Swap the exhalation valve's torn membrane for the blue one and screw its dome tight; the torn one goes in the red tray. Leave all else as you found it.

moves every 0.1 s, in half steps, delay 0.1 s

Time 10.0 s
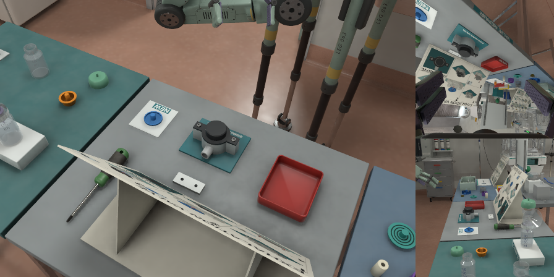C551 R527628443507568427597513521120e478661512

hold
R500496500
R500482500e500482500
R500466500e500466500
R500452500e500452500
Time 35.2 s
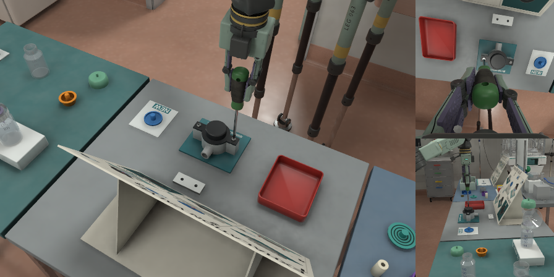C551 R521627391498600499415498552031e488589471

R502500499500616500500
R500500500500620500500e509476504
R500498500500618500500e505486501
R501500497499616498500e501500497
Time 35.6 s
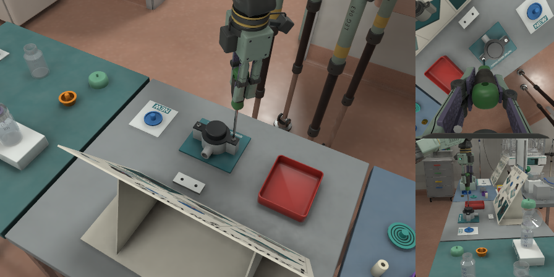C551 R521627391498600502484498599031e490583472

R501500497500616500500e502498499
R500500500500616500500e499502498
R500498500500616500500e500500500
R500500500500618500500e497508499
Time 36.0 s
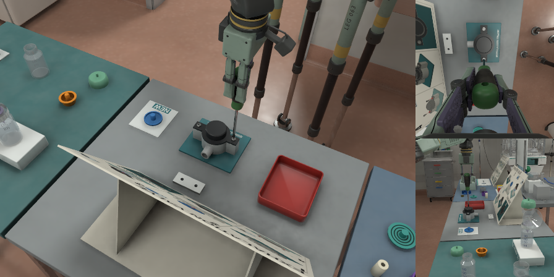C551 R521627390500600502565498576031e490583472

R499500498500618500500e500498504
R499500498500618500500e498502504
R497498499500620500500e496502505
R498500501500618500500e496506505
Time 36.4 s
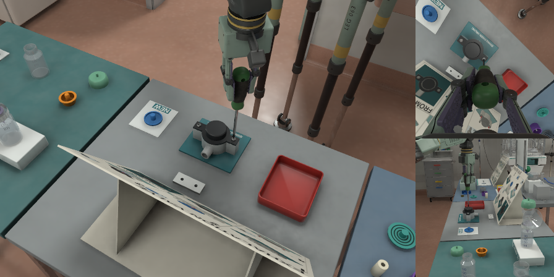C551 R521627390502600502600498498031e489584472

R500500500500616500500e500498507
R500498500500618500500e499500505
R498498501500620500500e496504505
R498500501500618500500e497500507
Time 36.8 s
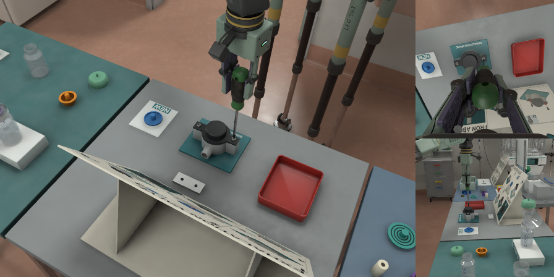C551 R521627390502600500563498423031e489584473

R498500501502620499500e496504505
R501500502502616499500e499498503
R501502502500610500500e497506502
R500508500500570500500
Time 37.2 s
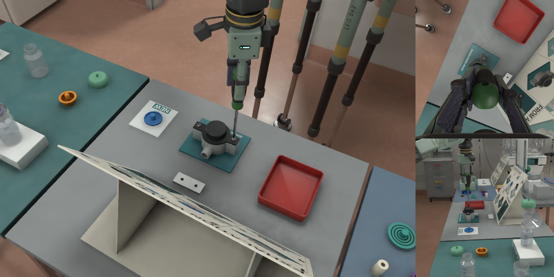C551 R521627390501600498481499402031e488585474

R500514500500518500500
R500510500500454500500
R500504500500406500500
R499504498500386500500
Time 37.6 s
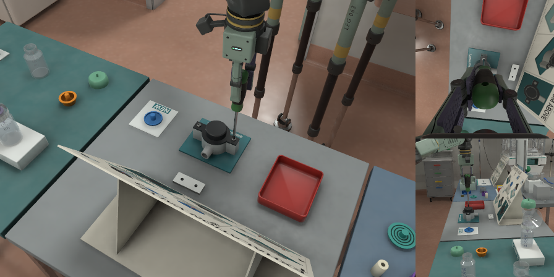C551 R521628390501600498484498401031e487588473

R499504498500380500500
R502504499500378500500
R502504499500376500500e499510491
R500504500500380500500
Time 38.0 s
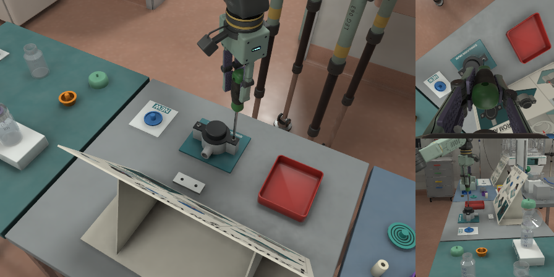C551 R521628390502600500566499425031e486593470

R500504500500380500500e503494498
R502504499500378500500
R502504499500378500500e502496496
R500504500500378500500e502496499
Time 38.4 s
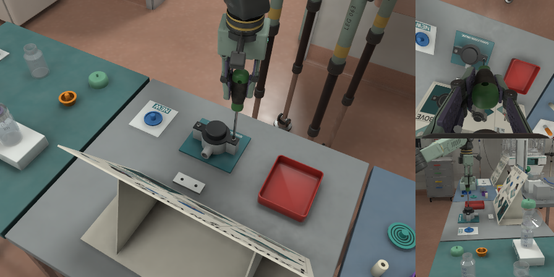C551 R521628390501600502600499502031e487593468

R501504502500376500500e502492503
R501504502500380500500e502498499
R500504500500380500500e499504498
R500504500500380500500e500500500
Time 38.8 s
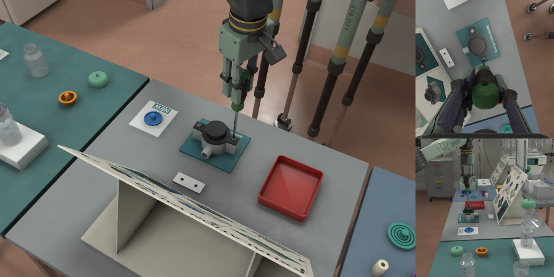C551 R521628390500600502561499579031e487593468

R500504500500378500500
R498504501500382500500e499498505
R498504501500380500500
R498504501500380500500e498498508
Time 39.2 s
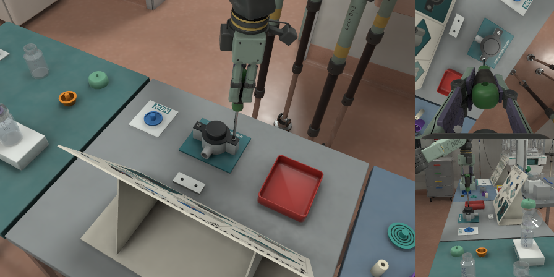C551 R521628391498600501477498597031e487593469

R498504501500382500500e499498505
R498504501500378500500e497500507
R500504500500388500500e499498505
R499504498500430500500
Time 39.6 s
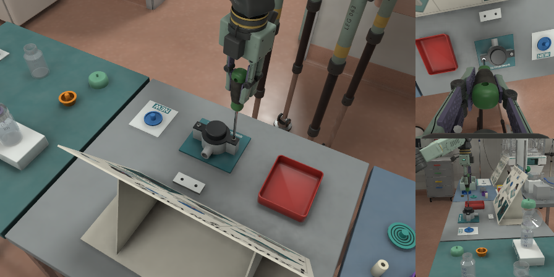C551 R521628391498600499411498545031e486593470

R500504500500472500500
hold
hold
R500496500500506500500
